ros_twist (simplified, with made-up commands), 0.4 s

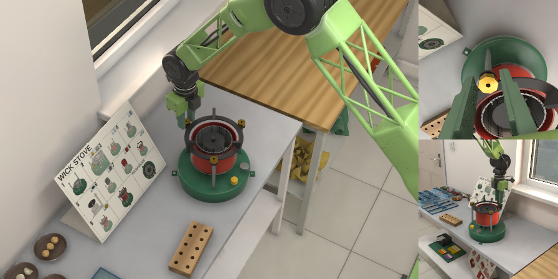R 901 -93 171, 0 0 -100, -19 -98 0, 30. Base. Camera 246 886 1445, 33 -57 -75, -86 -51 0

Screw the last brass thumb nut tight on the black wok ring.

twist: {linear: {x: 0.000, y: 0.000, z: 0.000}, angular: {x: 0.00, y: 0.00, z: 1.50}}
gripper: {position: 0.030}
cmd_vel: {linear: {x: 0.000, y: 0.000}, angular: {z: 0.000}}
